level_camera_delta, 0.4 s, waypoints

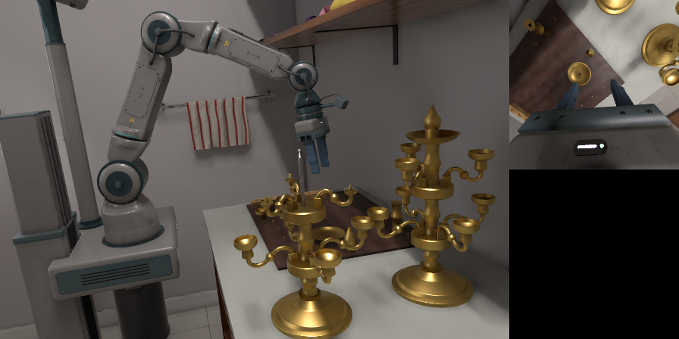R 143 243 991, 12 99 -8, -47 -1 -88, 61. Base. Camera 479, -2 23 97, 100 10 0

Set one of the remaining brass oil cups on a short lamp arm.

R442555623498502493500 B500500500
